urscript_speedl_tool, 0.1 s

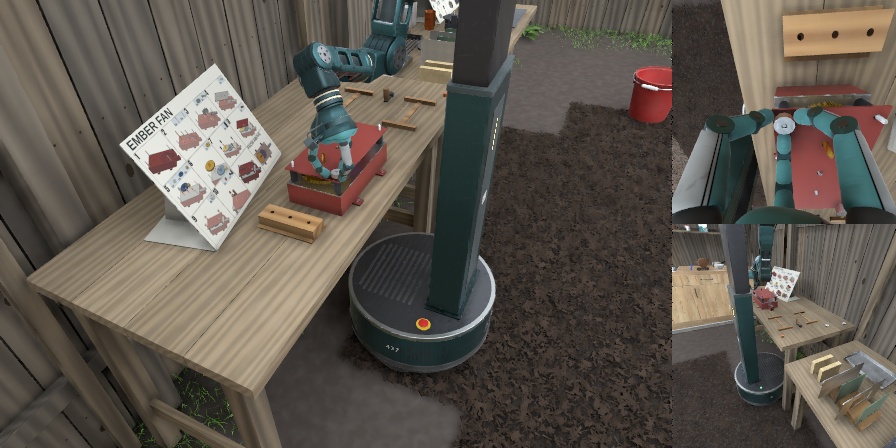R -37 604 915, 0 100 0, -50 0 87, 29, tips 0 -23 152, 20 11 152, -20 11 153. Base. Camera 1543, -4 64 77, 100 6 0

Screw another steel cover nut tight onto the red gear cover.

speedl(in_tool([0.000, 0.000, 0.000, 0.00, 0.00, 0.00]), a=5)
rq_move(219)
set_thumb([0.000, 0.000, 0.000])
set_index([0.000, 0.000, 0.000])
set_middle([0.006, -0.014, 0.001])
set_base([0.000, 0.000, 0.00])
